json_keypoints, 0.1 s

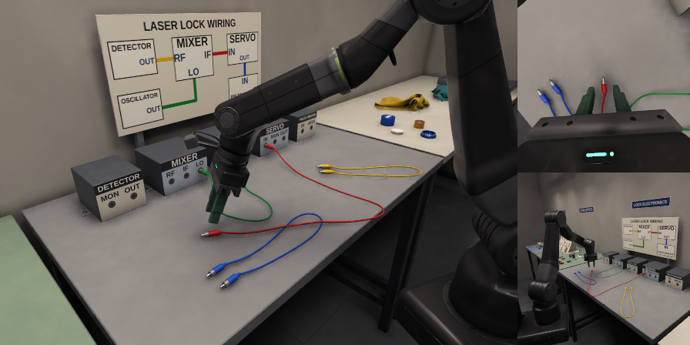R 395 462 62, 4 34 -94, 99 -11 0, 34. Base. Camera -213 598 462, 83 -33 -44, -37 -93 0
{"arm": {"points": [390.5, 421.3, 175.0, 368.5, 465.4, 62.4, 421.7, 459.2, 62.3]}, "base": [0.0, 0.0, 0.000]}

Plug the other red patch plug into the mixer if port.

{"arm": {"points": [389.9, 419.6, 162.3, 367.9, 463.7, 49.6, 421.0, 457.5, 49.5]}, "base": [-0.1, 0.0, 0.000]}
